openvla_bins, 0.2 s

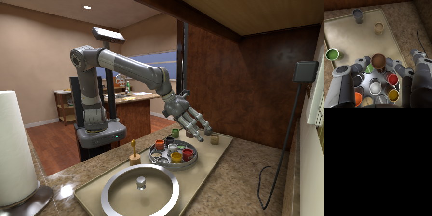R 129 93 681, 54 77 35, 45 8 -89, 39, tips 0 -32 176, 30 95 176, 0 30 178, -30 98 175. Camera 371, -1 -97 -24

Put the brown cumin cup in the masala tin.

122 138 108 128 115 125 40 128 128 128 128 128 128 128 128 128 128 128 128
